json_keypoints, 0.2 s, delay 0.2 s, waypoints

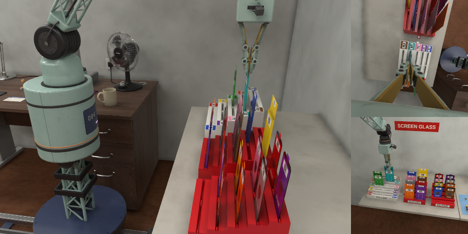R 817 -44 270, 0 0 -100, -100 0 0, 1. Base. Camera 731 -1137 535, -16 90 -40, 99 17 0
{"arm": {"points": [816.8, -43.7, 390.0, 827.6, -43.9, 270.0, 806.9, -44.0, 269.9]}, "base": [0.0, 0.0, 0.000]}

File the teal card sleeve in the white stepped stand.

{"arm": {"points": [816.5, -43.7, 373.9, 832.3, -43.9, 254.0, 802.4, -44.1, 253.8]}, "base": [0.4, 0.0, 0.000]}
